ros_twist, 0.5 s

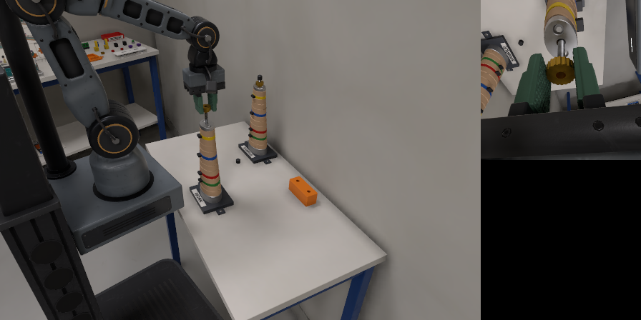R 301 -51 319, 1 0 -100, -98 21 -1, 26. Base. Camera -155 -781 723, 51 65 -56, 79 -62 0

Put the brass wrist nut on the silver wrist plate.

twist: {linear: {x: 0.000, y: 0.000, z: -0.038}, angular: {x: 0.00, y: 0.00, z: 0.00}}
gripper: {position: 0.024}
cmd_vel: {linear: {x: 0.000, y: 0.000}, angular: {z: 0.000}}
